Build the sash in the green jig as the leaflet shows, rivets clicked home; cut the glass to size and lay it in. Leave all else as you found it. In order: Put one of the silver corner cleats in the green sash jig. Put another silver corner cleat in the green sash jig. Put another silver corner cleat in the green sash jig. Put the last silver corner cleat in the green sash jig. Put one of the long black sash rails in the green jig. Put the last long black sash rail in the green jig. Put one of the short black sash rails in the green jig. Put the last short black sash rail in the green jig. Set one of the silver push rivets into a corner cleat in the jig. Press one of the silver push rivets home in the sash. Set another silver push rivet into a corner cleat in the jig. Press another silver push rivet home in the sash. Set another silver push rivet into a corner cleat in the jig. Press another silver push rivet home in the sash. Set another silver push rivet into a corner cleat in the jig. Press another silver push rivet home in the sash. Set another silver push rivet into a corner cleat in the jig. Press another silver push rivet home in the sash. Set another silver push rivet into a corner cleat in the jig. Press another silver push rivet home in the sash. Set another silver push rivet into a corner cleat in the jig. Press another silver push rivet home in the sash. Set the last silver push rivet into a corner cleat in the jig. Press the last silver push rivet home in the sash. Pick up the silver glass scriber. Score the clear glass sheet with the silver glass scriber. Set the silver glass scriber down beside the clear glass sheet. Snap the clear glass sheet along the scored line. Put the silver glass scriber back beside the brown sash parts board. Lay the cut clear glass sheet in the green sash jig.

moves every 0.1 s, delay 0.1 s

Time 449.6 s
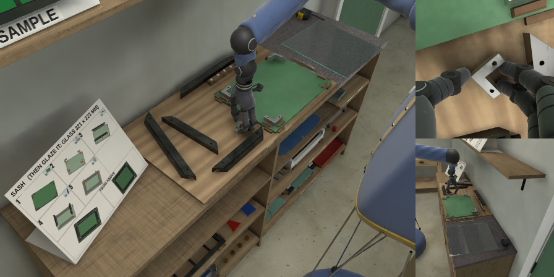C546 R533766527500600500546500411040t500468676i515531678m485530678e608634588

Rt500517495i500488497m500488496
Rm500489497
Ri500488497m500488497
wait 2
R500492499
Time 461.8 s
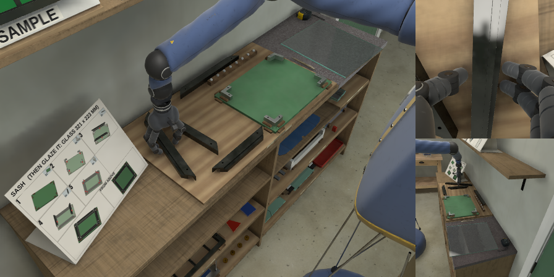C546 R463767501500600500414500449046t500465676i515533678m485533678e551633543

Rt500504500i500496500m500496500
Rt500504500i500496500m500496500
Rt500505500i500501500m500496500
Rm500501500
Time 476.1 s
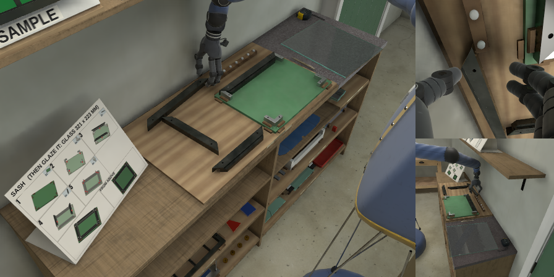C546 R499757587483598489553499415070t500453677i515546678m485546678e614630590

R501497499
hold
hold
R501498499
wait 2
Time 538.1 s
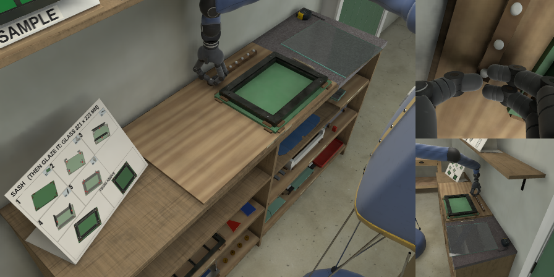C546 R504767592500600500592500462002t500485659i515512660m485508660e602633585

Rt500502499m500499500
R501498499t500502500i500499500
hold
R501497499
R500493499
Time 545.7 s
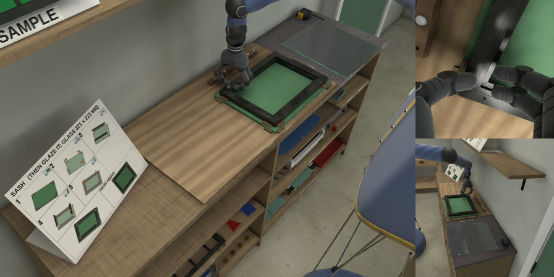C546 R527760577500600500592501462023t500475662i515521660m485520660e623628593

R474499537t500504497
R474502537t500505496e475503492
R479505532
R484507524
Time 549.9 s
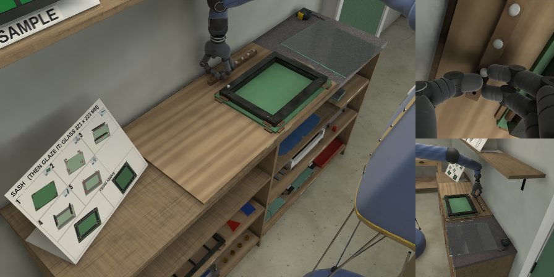C546 R512763599500600500592500462001t500486658i515512660m485506659e610630589

R507474478
R512486461t500501499e508492503
R516496450
R516497448
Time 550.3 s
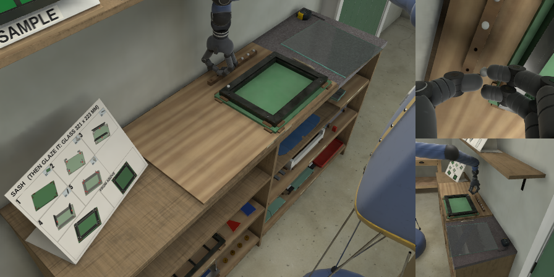C546 R514755589500600501592501462001t500486658i515512660m485506659e614626590

R515497450
R514498455t500501500
R510501465
R506505478
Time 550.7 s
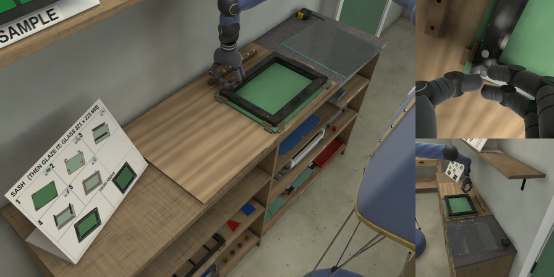C546 R521755566500600501592501462001t500486658i515512660m485506659e617626591

R503506488
hold
R501499498499500500500
hold
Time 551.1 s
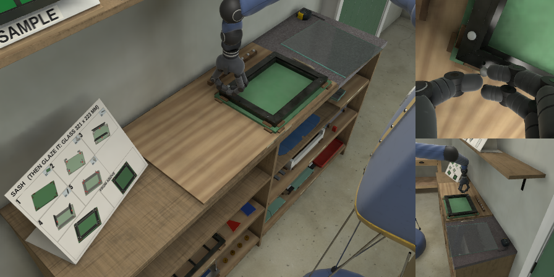C546 R522757562500600501592500462000t500486659i515512660m485506659e616627591

hold
R500500501
R500500503
R500501502
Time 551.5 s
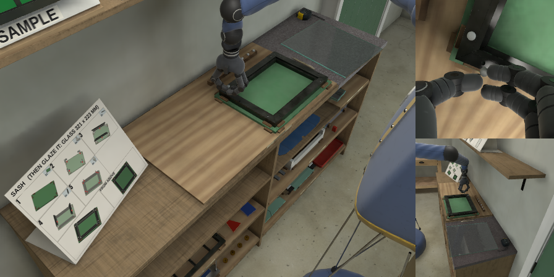C546 R523757563500600500592500462000t500486659i515512660m485506659e617628591

R501501500
R501502499
R500502498
R500502498
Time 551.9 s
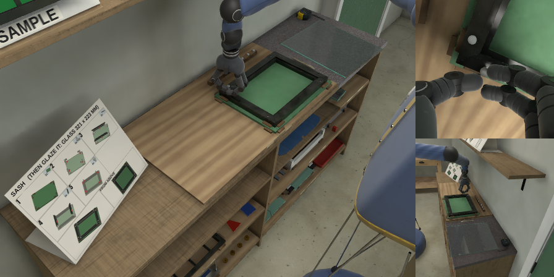C546 R523759564500600500592500462000t500486659i515512660m485506659e617629591

R500502499
R501502499
R501501499
R500501499e498500500
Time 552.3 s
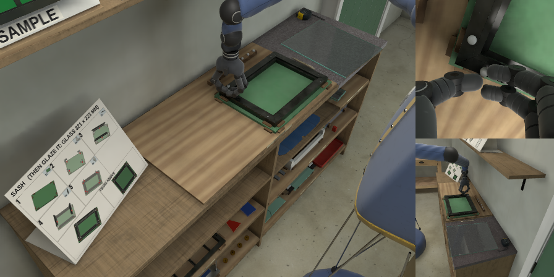C546 R523760564500600500592500462000t500486659i515512660m485506659e617629591

R500501499
hold
R500500498i500499500
hold
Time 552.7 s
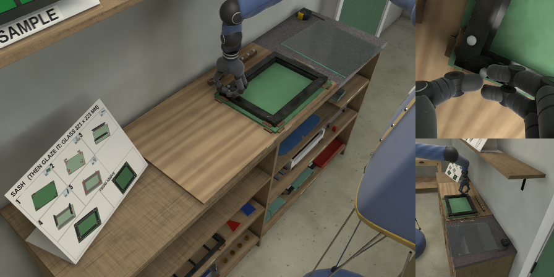C546 R523761564500600500592500462000t500486658i515512660m485506659e616629591

hold
R501500499t500501500i500498500m500499500
R501501499
R500502499t500502499
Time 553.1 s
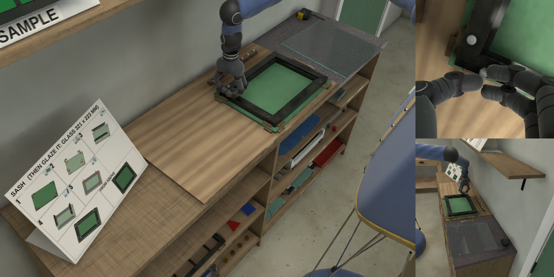C546 R523761564500600500592500462000t500486658i515511660m485505659e616629591

R500502499
R501502499
R500502499
hold
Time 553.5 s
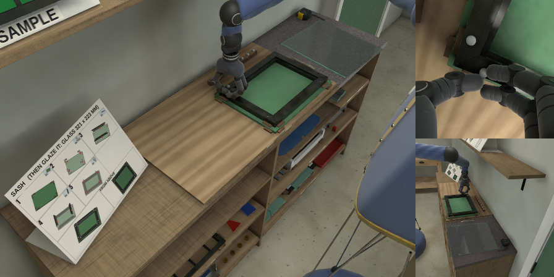C546 R523762564500600500592500462000t500487658i515511660m485505659e616630591

hold
hold
Rt500501500i500499500
R501499499t500499500i500499500
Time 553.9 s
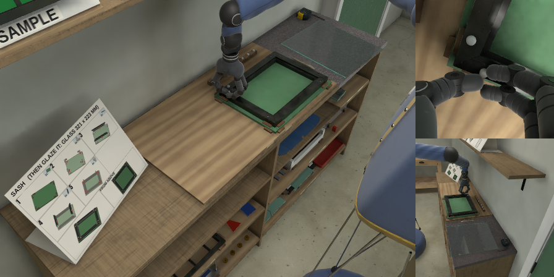C546 R523762564500600500592500462000t500487658i515511660m485505659e616630591

Rt500498500i500501500m500502500
Rt500497500i500503500m500503500
Rt500496500i500505500m500505500
Rt500492501i500509500m500512500
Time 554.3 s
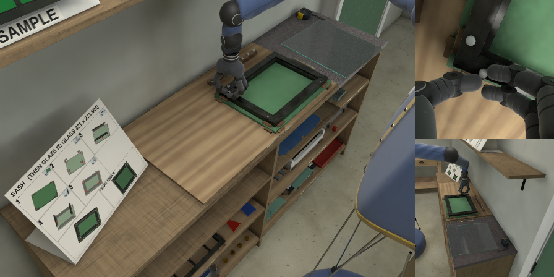C546 R523762564500600500592500462004t500484658i515514660m485508659e616630591

Rt500494500i500506500m500512500
Rt500498501m500509501
hold
hold
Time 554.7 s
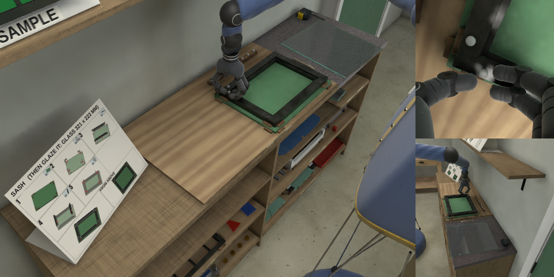C546 R523762564500600500592500462018t500479658i515520660m485519660e616630591

R500498499
R500496499
R500492498
R501488498
R506488499
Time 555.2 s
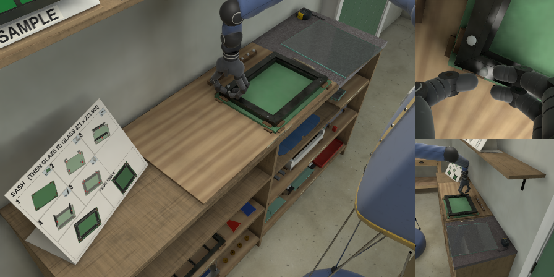C546 R523759564500600500592500462017t500479659i515520660m485519660e617628591

R513492500
R515497500
R511501500
R505504499
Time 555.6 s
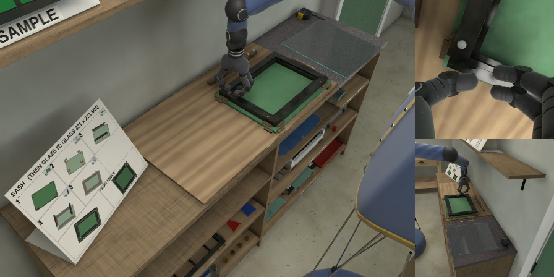C546 R527758564500600500592500462018t500479659i515520660m485519660e621628593

R501506499
R500506499
R501506498t500499500
R502509498t500498501
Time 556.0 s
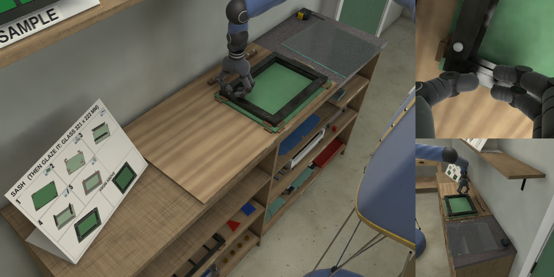C546 R528760564500600500592500462016t500481656i515520660m485519660e621629593

R501510499t500497502
R501510499t500496504
Rt500496505
Rt500495506
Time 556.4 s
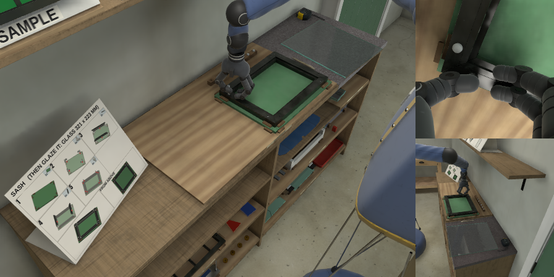C546 R528762564499600500592501462016t500481655i515520660m485519660e621630593

Rt500494507
Rt500494508
R502500500t500492508i500501500m500502500
R501490503t500491508e500494500
R497487515t500491506i500501500e500490500
R492491533t500496502
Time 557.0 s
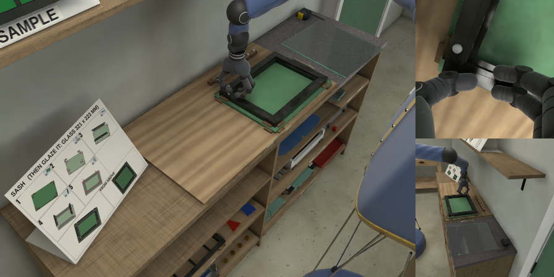C546 R528760566499600500592501462023t500475662i515520660m485521660e622628593

R490496545t500503497
R490499549t500505496
R490501549
R489502549t500502498
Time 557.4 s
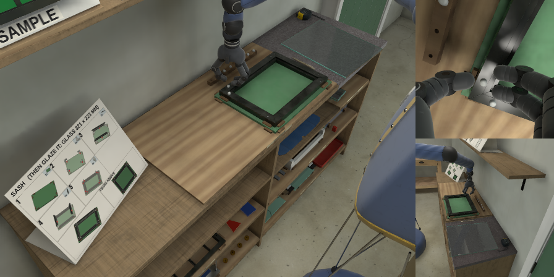C546 R523759586500600499592499462022t500476660i515521660m485521660e621628593

R489502545
R491503539
R494507527
R498512511
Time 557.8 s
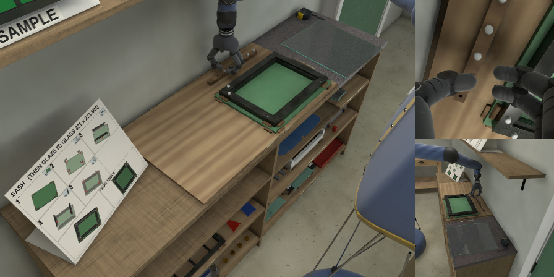C546 R519761606500600499592499462021t500478659i515521660m485521660e617630591

R500513500e492508498
R501510498
R500506498
hold
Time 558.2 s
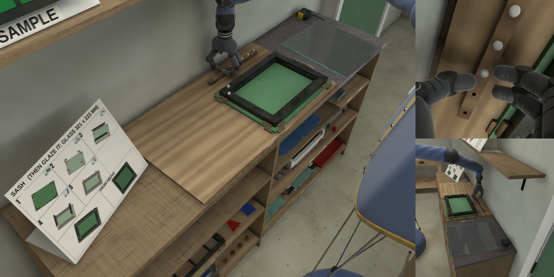C546 R519767607500600499592500462021t500478659i515521660m485521660e615632591

hold
Rt500503500i500497500m500496500
Rt500504500i500496500m500495500
Rm500495500
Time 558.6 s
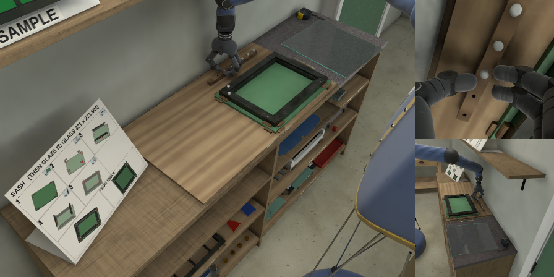C546 R519767607500600500592500462018t500479658i515520659m485519660e615632591

R501499499t500503501i500496501m500495500
Rt500503501i500496501m500495500
Rt500503500i500496500m500495500
Rt500504500i500495500m500495500
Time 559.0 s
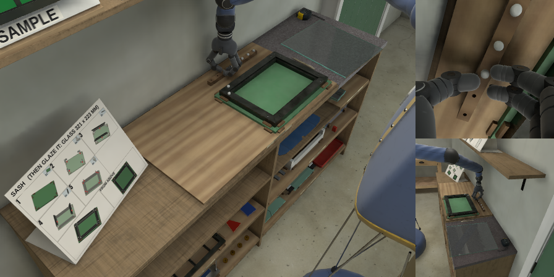C546 R519767607500600500592500462008t500483659i515515660m485513660e615632591

Rt500504500i500495500m500495500
Rt500504500i500495500m500495500
Rt500504500i500499500
Rt500500499m500500499
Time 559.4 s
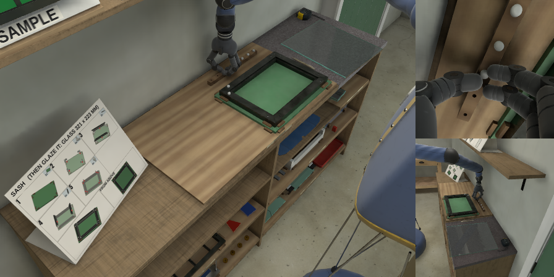C546 R519767607500600500592500462002t500486659i515512661m485507660e615632591

Rt500500499i500499499
hold
R501499498
hold
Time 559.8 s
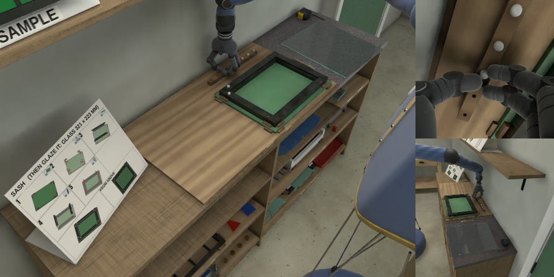C546 R519767607500600500592500462003t500485658i515512660m485508659e615632591

R501497498
R501495498
R500489499
R501483498
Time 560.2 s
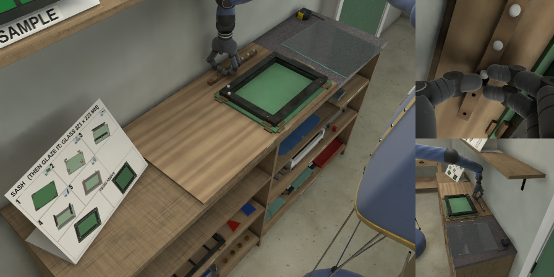C546 R519765607500600500592500462003t500485658i515512660m485508659e616631591

R504475492
R508472484
R515480470
R522492457
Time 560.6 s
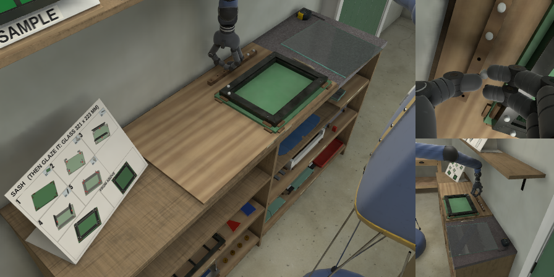C546 R521756603499600500592501462003t500485658i515512660m485508659e620627592

R524497451e517498505
R525498451
R525498450
R525499450
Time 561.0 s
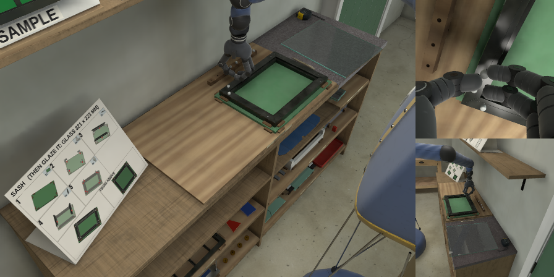C546 R533755579499600501592501462003t500485658i515512660m485508659e631625595

R525499450
R526499451e508502502
R526499451e505502501
R525498450e501503500
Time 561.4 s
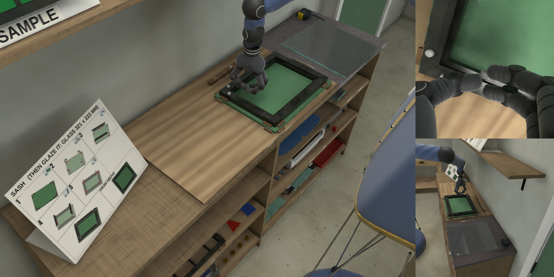C546 R543755560499600501592501462003t500485658i515512660m485508659e634626596

R525498450e500503500
R525499451e497505499
R523499455e496507499
R519499461e494503499
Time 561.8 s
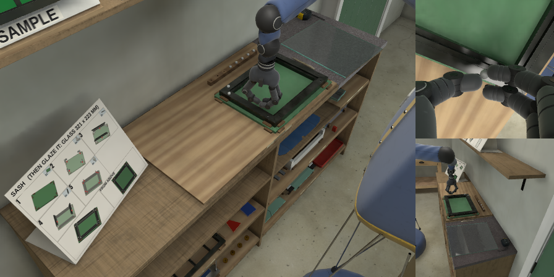C546 R554755539499600501592501462003t500485658i515512660m485508659e634626596

R514503472e495506499
R508506484e496507499
R504505493
hold
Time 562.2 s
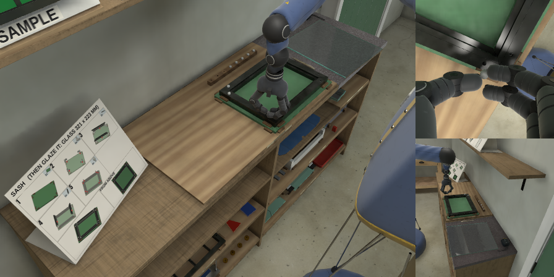C546 R558757529500600500592500462003t500485658i515512660m485508659e630628595

hold
hold
R501499502
R501500506
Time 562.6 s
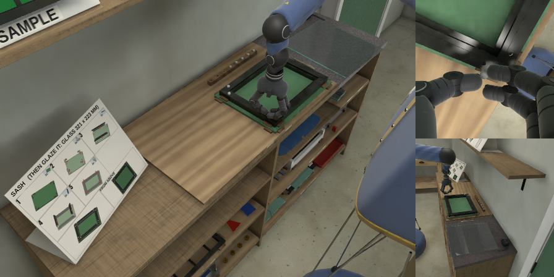C546 R559757529500600500592500462003t500485658i515512660m485508659e630629595

R501501504
R501501500
R500502499
R500502499t500501500
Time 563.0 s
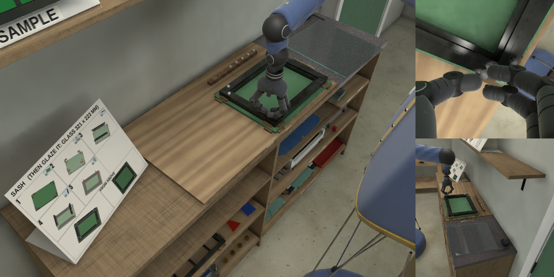C546 R559758531500600500592500462003t500485658i515512660m485508659e632629596

R500502499
R500502499
R500502498m500499500
R500502498
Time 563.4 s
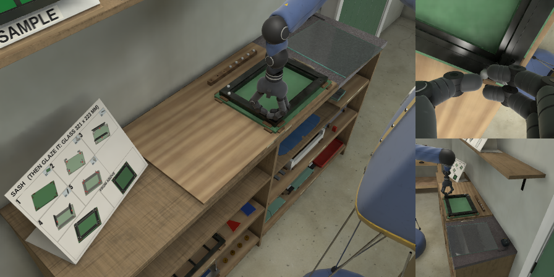C546 R559760531500600500592500462002t500485659i515512660m485508659e632630596

R500501499
R500501499
Ri500499500
hold
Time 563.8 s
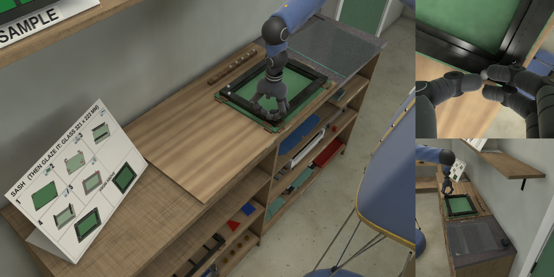C546 R559761531500600500592500462001t500486658i515512660m485507659e632631596

hold
R501500498t500502499i500498500m500499500
R501501498
R500502499
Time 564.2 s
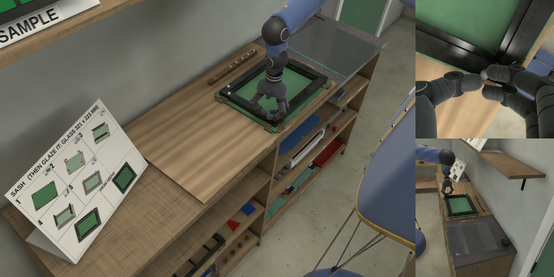C546 R559761531500600500592500462001t500486658i515511660m485507659e631631596

R500502499i500498499
R501502498
R501502498
hold
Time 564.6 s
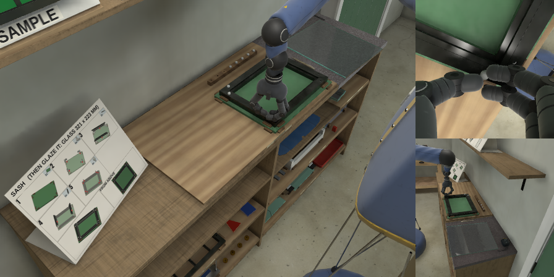C546 R559762531500600500592500462000t500486658i515511659m485506659e631631596

hold
hold
Rt500501500i500499500
Rt500500499i500499500
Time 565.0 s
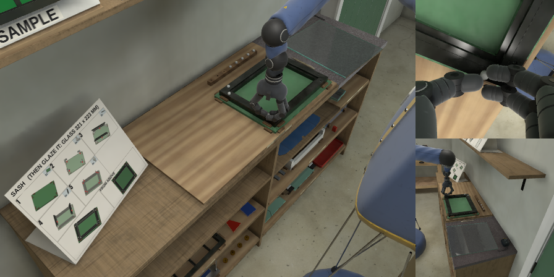C546 R559762531500600500592500462000t500486658i515511659m485506659e631632596

Rt500498500i500502500m500502500
Rt500497500i500503500m500503500
Rt500496500i500505500m500505500
Rt500493501i500507500m500511500
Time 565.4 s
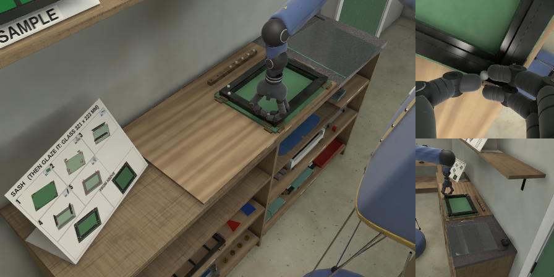C546 R559762531500600500592500462006t500483658i515514659m485509659e631632595

Rm500510501
Rt500498501
Ri500501501
hold
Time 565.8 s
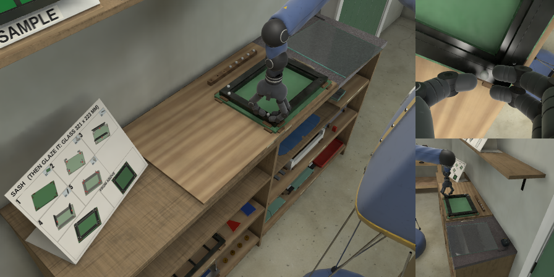C546 R559762531500600500592500462017t500479659i515519660m485519660e631632595

R500498499m500501500
R500496499
R500493498
R501488498
R506488499
